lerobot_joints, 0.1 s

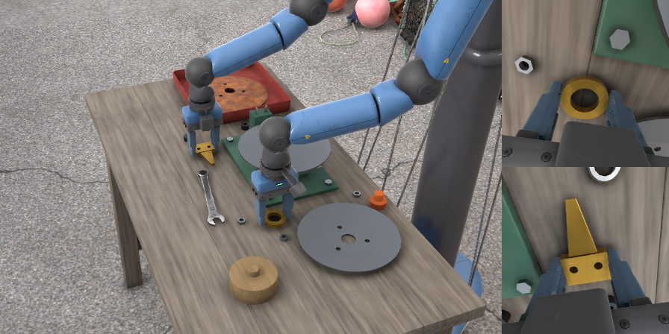R joints -2 22 52 0 -74 -88, 546 -200 20, 0 0 -100, 100 -1 0, 52. L joints -12 12 67 0 -79 -78, 487 126 21, -1 0 -100, -100 1 1, 55. Torso joints 805. Base. Camera 980 1178 994, -31 -75 -58, -93 38 1
{"right_j1.pos": -1.8, "right_j2.pos": 22.0, "right_j3.pos": 52.1, "right_j4.pos": 0.2, "right_j5.pos": -74.1, "right_j6.pos": -87.7, "right_grip.pos": 55, "left_j1.pos": -12.3, "left_j2.pos": 12.1, "left_j3.pos": 66.7, "left_j4.pos": 0.3, "left_j5.pos": -79.2, "left_j6.pos": -78.2, "left_grip.pos": 59, "t1.pos": 805.3, "forward.pos": 0.0, "left.pos": 0.0, "turn_left.pos": 0.0}

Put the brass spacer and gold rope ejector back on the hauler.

{"right_j1.pos": -2.0, "right_j2.pos": 17.0, "right_j3.pos": 65.9, "right_j4.pos": 0.3, "right_j5.pos": -82.8, "right_j6.pos": -87.5, "right_grip.pos": 44, "left_j1.pos": -13.1, "left_j2.pos": 10.2, "left_j3.pos": 76.2, "left_j4.pos": 0.3, "left_j5.pos": -86.6, "left_j6.pos": -77.3, "left_grip.pos": 48, "t1.pos": 805.5, "forward.pos": 0.0, "left.pos": -0.1, "turn_left.pos": 0.0}
